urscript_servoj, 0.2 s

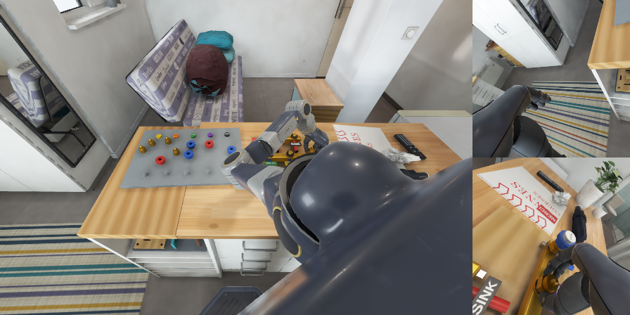R joints 25 56 65 72 -79 -77 55, 245 -677 987, 0 0 -100, -76 -65 0, 24, tips 15 28 124, 24 66 125, 6 67 125, -10 42 57, -22 41 52. L joints 89 54 -77 120 50 -81 18, 422 328 1065, 0 0 -100, -100 0 0, 96, tips 15 12 123, 21 -106 124, 4 -106 125, -13 -107 122, -28 -104 102. Torso joints 691. Base. Head -45 48. Camera 90 -57 1550, 47 -47 -74, -71 -71 0
servoj([0.4328, 0.9769, 1.1335, 1.2490, -1.3836, -1.3434, 0.9645]) # right
rq_move(192) # right
set_thumb([0.015, 0.028, 0.124]) # right
set_index([0.024, 0.066, 0.125]) # right
set_middle([0.006, 0.067, 0.125]) # right
set_ring([-0.010, 0.042, 0.057]) # right
set_little([-0.022, 0.041, 0.052]) # right
servoj([1.5595, 0.9377, -1.3499, 2.0920, 0.8716, -1.4201, 0.3072]) # left
rq_move(0) # left
set_thumb([0.015, 0.012, 0.123]) # left
set_index([0.021, -0.106, 0.124]) # left
set_middle([0.004, -0.106, 0.125]) # left
set_ring([-0.013, -0.107, 0.122]) # left
set_little([-0.028, -0.104, 0.102]) # left
set_torso([0.691])
set_base([0.000, 0.000, 0.0000])
set_head([-0.7839, 0.8369])

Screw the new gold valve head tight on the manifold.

servoj([0.4081, 0.9702, 1.1609, 1.2984, -1.3499, -1.2965, 0.8549]) # right
rq_move(194) # right
set_thumb([0.015, 0.028, 0.123]) # right
set_index([0.024, 0.067, 0.125]) # right
set_middle([0.006, 0.068, 0.125]) # right
set_little([-0.022, 0.041, 0.051]) # right
servoj([1.5580, 0.9412, -1.3456, 2.0928, 0.8757, -1.4232, 0.3086]) # left
set_torso([0.689])
